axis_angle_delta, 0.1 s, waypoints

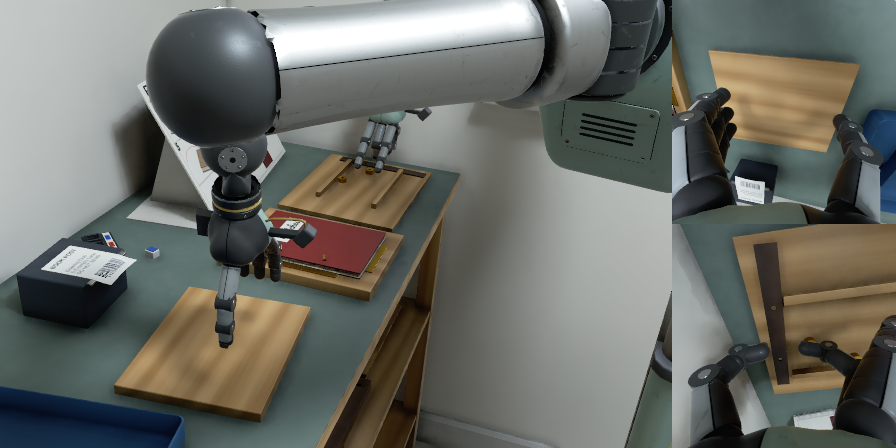R 589 -442 39, -1 3 -100, -13 99 3, 30, tips 0 -25 129, 23 103 129, 0 23 130, -23 102 129. L 429 280 111, 4 -13 -99, -31 94 -13, 118, tips 0 69 145, 23 -67 147, 0 -67 147, -23 -67 147. Base. Camera -74 935 654, 44 -77 -46, -86 -51 5

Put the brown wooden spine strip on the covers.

right position: -0.2 -0.8 -3.0; rotation: 0.49 0.64 0.59 0.8; gripper: 2.9; thumb: 0.0 0.0 0.0; index: 0.0 0.0 0.0; middle: 0.0 0.0 0.0; ring: 0.0 0.1 -0.1
left position: 0.0 0.0 0.0; rotation: -0.08 -0.45 -0.89 0.3; gripper: 11.8; thumb: 0.0 0.0 0.0; index: 0.0 0.0 0.0; middle: 0.0 0.0 0.1; ring: 0.0 0.0 0.0
base: 0.0 0.0 0.0
